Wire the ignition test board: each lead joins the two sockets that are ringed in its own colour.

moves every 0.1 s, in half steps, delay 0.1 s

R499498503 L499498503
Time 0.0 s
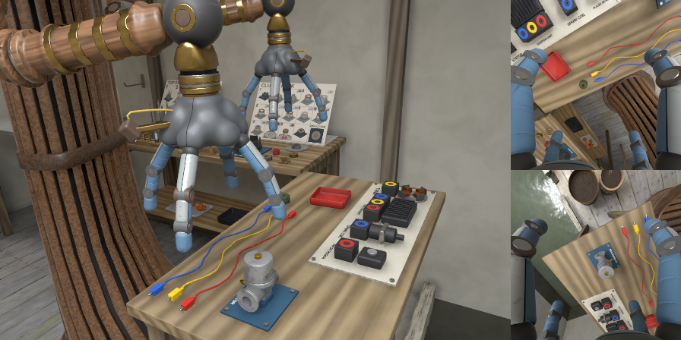C520 R478563395500600500524500597196t500390679i609500679m500609679r391500679e378499424 L514552510500600500476500403195t500610679i610500679m500390679r390500679e411488529

B502502495
B505505481
B510510464
B515514449
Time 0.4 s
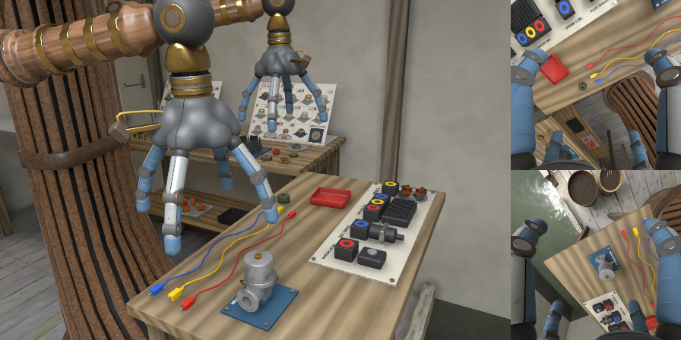C520 R474563392499600500528500596196t500390679i609500679m500609679r391500679e376499424 L514552506500600500472500404195t500610679i610500679m500390679r390500679e412488529

B518517441
L500500504 B519517438
B518516442
B514513451
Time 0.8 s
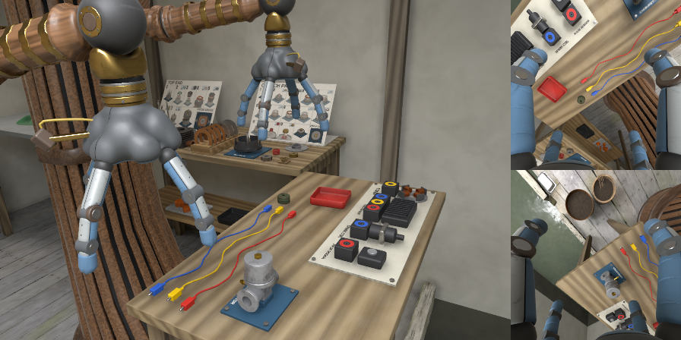C520 R452563382500600500545500590196t500390679i609500679m500609679r391500679e362499431 L512552486500600500455500411195t500610679i610500679m500390679r390500679e415488528

B510509465
B505504482
hold
hold
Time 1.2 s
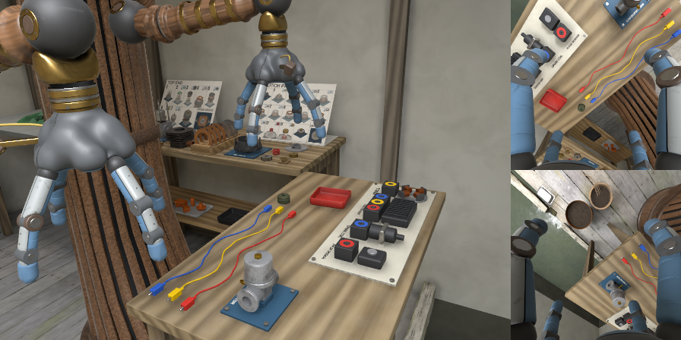C520 R440563378500600500552500585196t500390679i609500679m500609679r391500679e353499436 L509552477500600500447500415195t500610679i610500679m500390679r390500679e417488526

hold
R500496504
hold
hold
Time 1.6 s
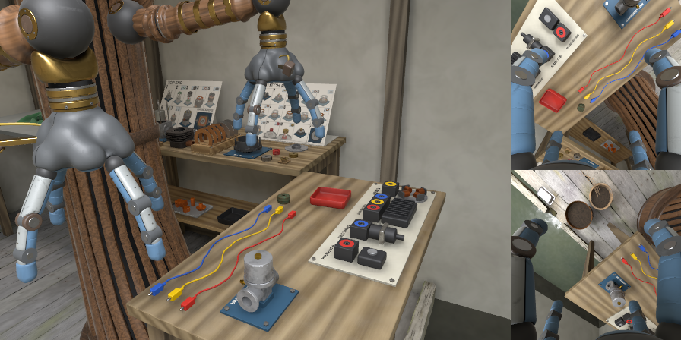C520 R440563378500600500552500585196t500390679i609500679m500609679r391500679e353499436 L509552477500600500448500415195t500610679i610500679m500390679r390500679e417488526

hold
hold
hold
R499502503 L499504503
R500516504e504516496 L500518504e505516497
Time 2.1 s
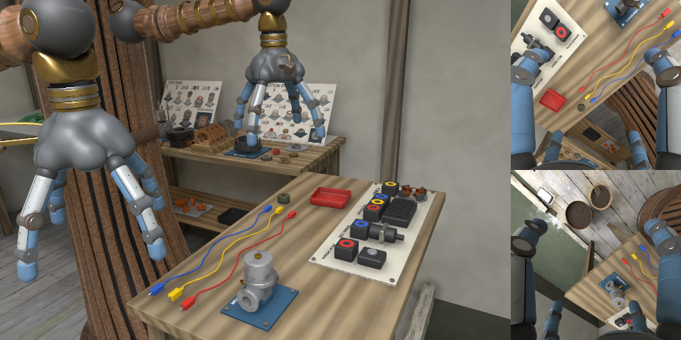C520 R440563378500600500552500585196t500390679i609500679m500609679r391500679e353499436 L509552477500600500448500415195t500610679i610500679m500390679r390500679e417488526

R500532504e503534496 L500534504e504534496
R499544503e504544498 L499544503e504542498
R498548501e504540498 L498548501e504542500
R499544503e504538498 L499544503e504540498
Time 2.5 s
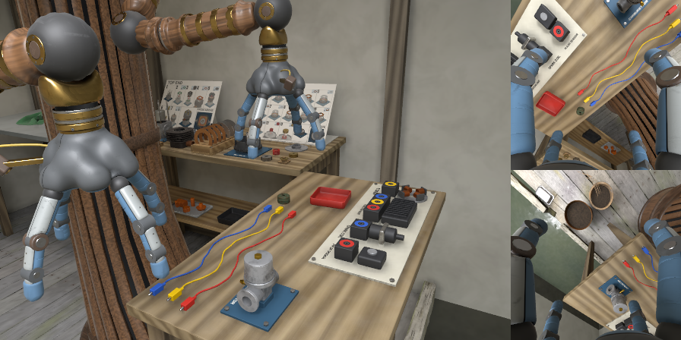C520 R440571378500600500552500585196t500390679i609500679m500609679r391500679e354506436 L509560477500600500448500415195t500610679i610500679m500390679r390500679e417495526

R500538504e503538496 L500538504e503538496
R500536504e503538496 L500536504e503538496
R499536503e503538496 L499536503e503538496
R499536503e503538496 L499536503e504538496
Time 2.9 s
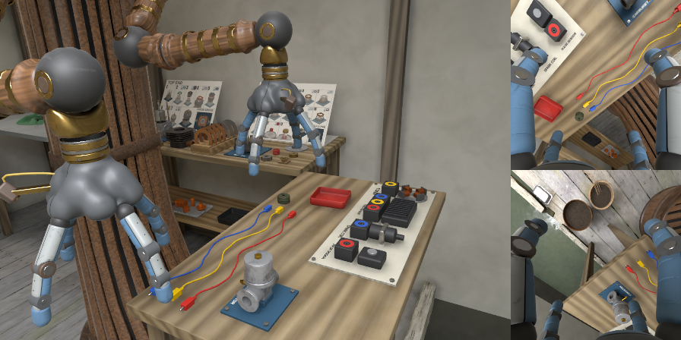C520 R440581378500600500552500585196t500390679i609500679m500609679r391500679e354515436 L509570477500600500448500415195t500610679i610500679m500390679r390500679e417504527

R499530503e502536495 L499530503e504536494
R499514503e502526495 L499516503e502524495
Re502508495
hold
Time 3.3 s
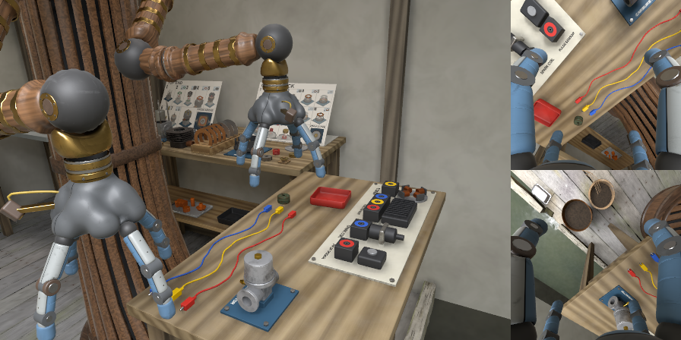C520 R440586378500600500552500585196t500390679i609500679m500609679r391500679e354523436 L509575477500600500448500415195t500610679i610500679m500390679r390500679e417512526

hold
hold
Lt500499500i497500500m500503500r503500500
Lt500492501i489500502m500511502r511500502
Lt500464508i475500506m500525506r525500506
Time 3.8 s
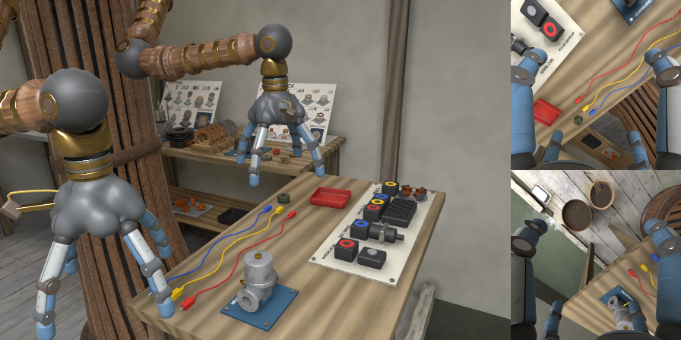C520 R440586378500600500552500585196t500390679i609500679m500609679r391500679e353523436 L509575477500600500448500415195t500609679i609500679m500391679r391500679e417512526

Lt500461508i475500505m500525505r525500505
Lt500461505i475500504m500525504r525500504
Lt500457496i475500501m500525501r525500501
Lt500454488i477500500m500525500r523500500
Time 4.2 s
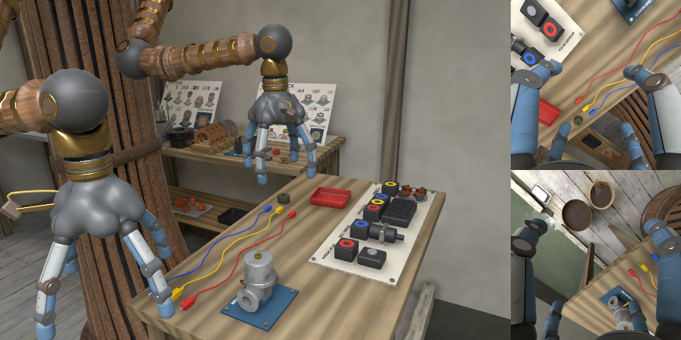C520 R440586378500600500552500585196t500390679i609500679m500609679r391500679e353523436 L509575477500600500448500415132t500569687i582500684m500418684r418500684e417512526

Lt500455481i479500500m500524498r521500500
Lt500460476i482500500m500524497r518500500
Lt500469481i483500500m500524495r517500500
Lt500476485i483500499m500523494r517500499
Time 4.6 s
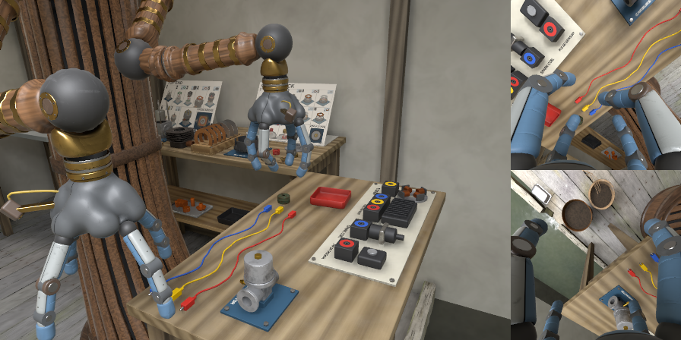C520 R440586378500600500552500585196t500390679i609500679m500609679r391500679e353523436 L509575477500600500448500415046t500513668i556500685m500447683r444500685e417512526

Lt500479486i483500498m500522492r517500498
Lt500479478i483500497m500522491r517500497
Lt500479470i483500496m500521489r517500496
Lt500484475i483500496m500520488r517500496
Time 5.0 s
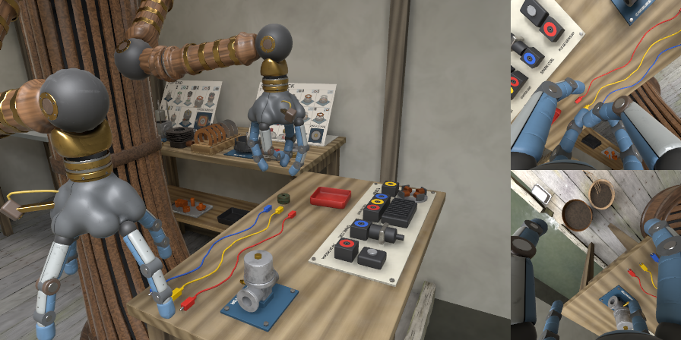C520 R440586378500600500552500585196t500390679i609500679m500609679r391500679e353523436 L509575477500600500448500415000t500482647i536500683m500475675r464500683e417512526

L498498505m500519487
Lm500518486
Li498500499m500516485r502500499
Lm500515487
